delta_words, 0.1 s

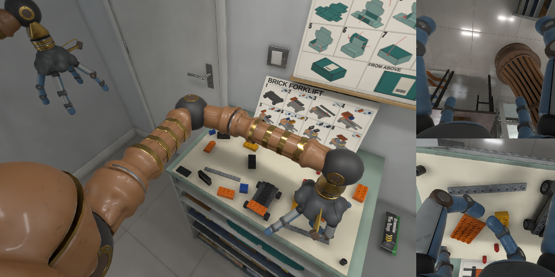R 260 683 281, 0 100 1, -28 -1 96, 12, tips 0 -16 162, 142 0 162, 0 15 161, -138 0 165. L -550 413 689, 0 100 0, 96 0 29, 195, tips 0 110 179, 110 0 179, 0 -110 179, -110 0 179. Base. Camera 748, -6 71 70, 100 9 0

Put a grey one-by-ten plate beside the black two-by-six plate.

R left 6 down 8 near 20 ccw 3 close 3t500500500i502500498m500498499r494500495 L right 0 B500500500
